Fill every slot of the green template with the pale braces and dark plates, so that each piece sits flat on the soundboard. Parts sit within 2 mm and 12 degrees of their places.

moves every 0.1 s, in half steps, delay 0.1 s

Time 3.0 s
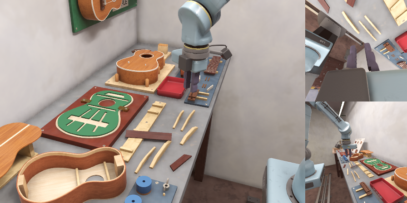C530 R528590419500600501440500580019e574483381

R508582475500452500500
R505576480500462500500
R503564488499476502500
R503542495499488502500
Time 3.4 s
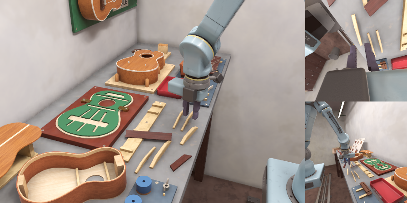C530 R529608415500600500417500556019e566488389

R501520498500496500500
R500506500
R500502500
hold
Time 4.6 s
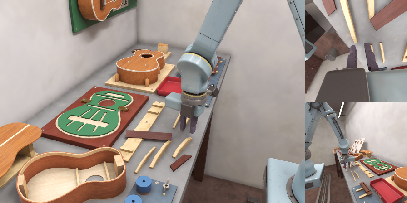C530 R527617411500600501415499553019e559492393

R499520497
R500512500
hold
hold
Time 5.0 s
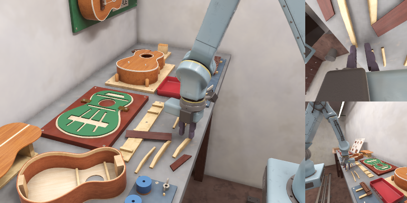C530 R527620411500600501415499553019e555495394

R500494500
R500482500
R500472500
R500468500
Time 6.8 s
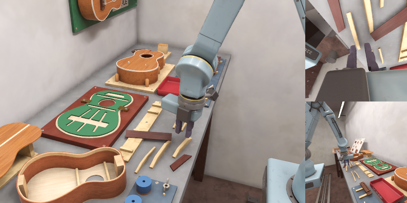C530 R523614403495600504417493556019e558490386

R496506494
hold
hold
R501500498
hold
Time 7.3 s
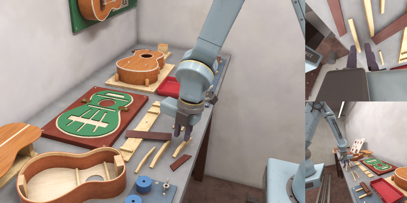C530 R522615401493600505417492556019e556491385

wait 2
R500508500497498496500
R501514498493496492500
R501520498493494492500
R503522499496496494500
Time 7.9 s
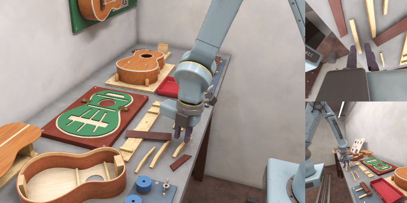C530 R522617401496600502416496554019e555492387

R501518498497498496500
R500510500
hold
hold
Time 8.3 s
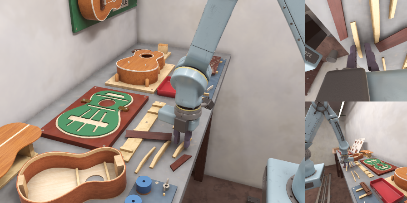C530 R523620401499600500415499553019e552494390

hold
R500500500500500500481
hold
hold
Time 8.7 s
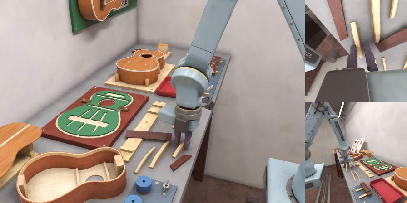C530 R523620401499600500415499553014e552494390

hold
hold
hold
R499496502
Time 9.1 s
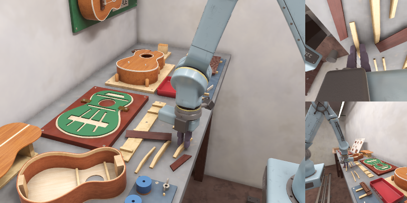C530 R523620401499600500415499553008e552494390

R496486503500502500500
R484470510500510500500
R465452523500520500500
R442452538500534500500
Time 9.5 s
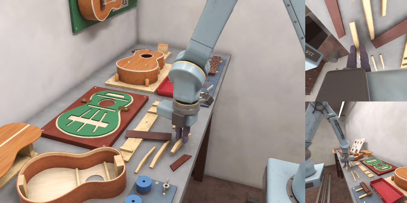C530 R520616403499600500418499557008e554493389

R421472553500548500500
R408490562500556500500
R402498566500560500500
R401500568500560500500
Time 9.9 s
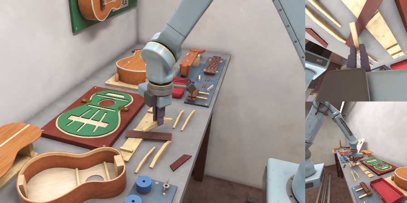C530 R502610415499600500445500583008e550495389

R398502569500560500500
R398502569502562501500
R402500566502560501500e429566508
R402502566500560500500
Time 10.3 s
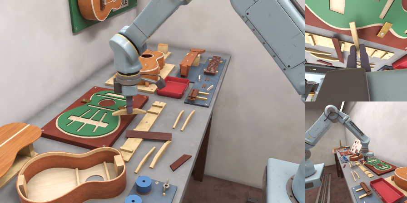C530 R480610429499600500488500599008e535507393

R405504563500556500500
R424506552502546501500
R444508538502534501500
R465508521502520501500
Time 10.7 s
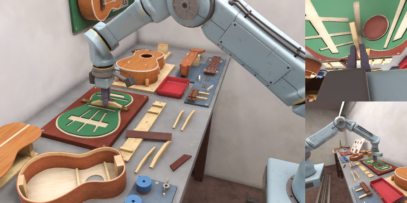C530 R462611441500600500527500596008e522524397

R486506511
R496502503500502500500
hold
hold
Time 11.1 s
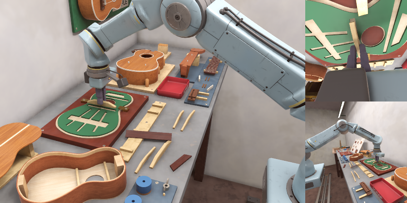C530 R459612444500600500533500594008e519530398

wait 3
R500502500
hold
R497506501
R497508501501500503500
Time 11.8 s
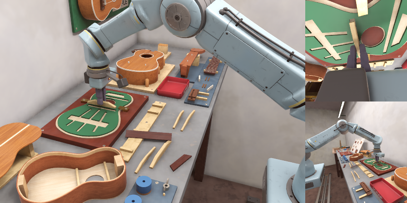C530 R459612444500600500533500594008e519530398

R500510500
R500510500500500500500
R500510500
R500508500
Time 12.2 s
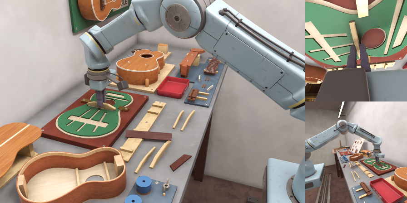C530 R459614444499600501533500594008e518531399

hold
hold
hold
R500500500500500500526
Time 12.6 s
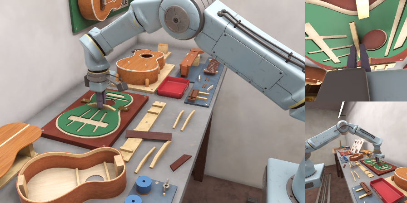C530 R459615444499600501533500594008e518531399

hold
hold
hold
hold
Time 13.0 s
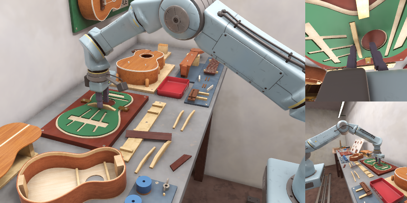C530 R459615444499600501533500594034e518531399

hold
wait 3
R498496499
R499490497
R505478494
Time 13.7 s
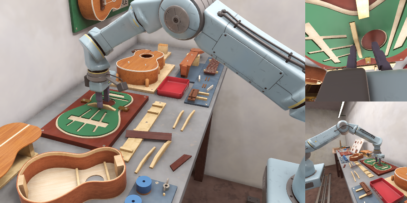C530 R458615444499600501533500594034e518531399

R512468488503498499500
R534472472507494499500
R553486454510490498500
R571494441511488496500
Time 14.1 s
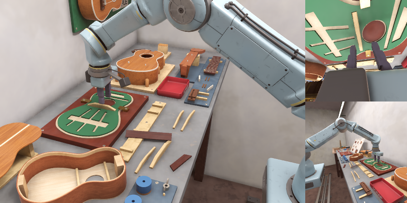C530 R462610440499600503531497595034e521524395

R580498430514486494500
R587496424516486494500
R592498420518484495500
R590502423517484497500
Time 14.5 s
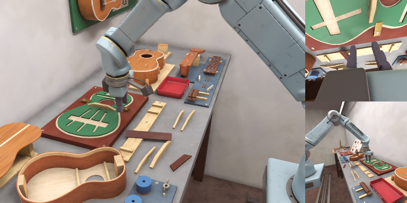C530 R479609426501599513521487597034e529508381

R585506425515486496500
R566516441512490497500
R542524463508492497500
R523524480
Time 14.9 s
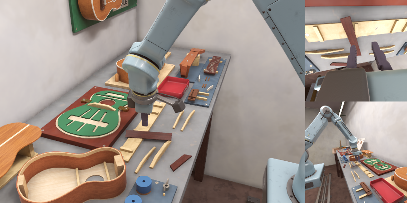C530 R497610410501597525511475596034e537499366

R511516492
R503508499500500500500
hold
hold
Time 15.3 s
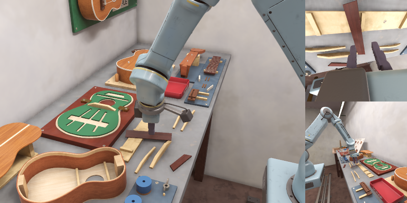C530 R500614408501596526508474596034e536499364

hold
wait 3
R496504498504500500500
R493508497509500500500
R492514494512500499500
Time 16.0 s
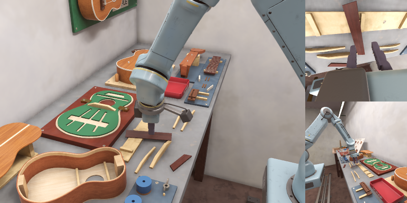C530 R500615408501596527509473596034e535500363

R490518497512500499500
R493520501509500500500
R498516504504500500500
R501512503
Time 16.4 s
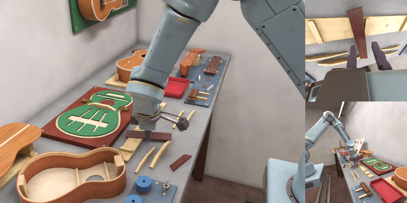C530 R498618407501594535509465593034e530504356

R499508502
R499504502
hold
hold
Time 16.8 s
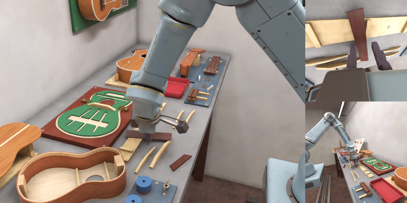C530 R498620408501594535508465593034e528506356

hold
hold
R500500500500500500486
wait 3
R500498500
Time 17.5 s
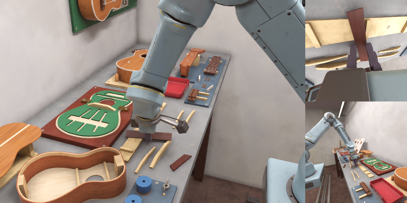C530 R498620408501594535508465593020e528506356

R500492500
R495482502
R480468506496502500500
R461458512491506500500
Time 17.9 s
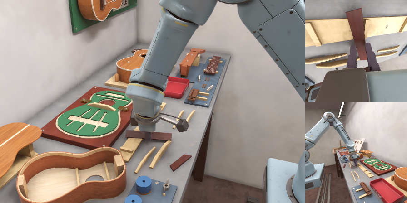C530 R497618408501594535508465593020e529504356

R431470523484512501500
R404486529479516503500
R391498537476516504500e459548567
R388502535475516506500
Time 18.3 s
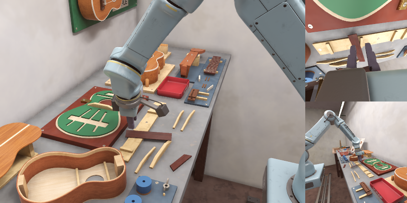C530 R483612412503597525516475596020e529506367

R388506535475516506500
R395508534477516507500
R416512526481514507500
R443516517487508505500
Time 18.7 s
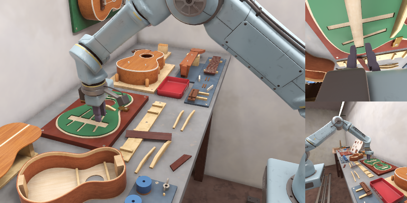C530 R459612420501600506529494596020e518520381

R470512508494504504500
R489508504
R498504499
hold
